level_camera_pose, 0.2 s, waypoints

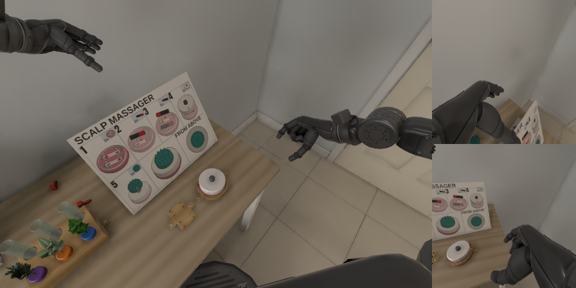R 204 459 364, -53 84 -12, -22 0 97, 46, tips 15 5 125, 15 88 126, 6 43 74, -10 40 66, -22 39 59. L -292 249 483, 64 72 26, 34 3 -94, 96, tips 15 12 123, 21 -106 124, 4 -106 125, -13 -107 122, -28 -104 102. Base. Head -12 51. Camera 660, 0 78 63, 100 0 0
R551615341447584488478500597046t500500500i500500500m500500500r500500500l500500500 L427562371564572526534503406096t500500500i500500500m500500500r500500500l500500500 B500500500 E500500

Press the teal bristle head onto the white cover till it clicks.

Rt500499500l500500499 L417570368559576526539501408096
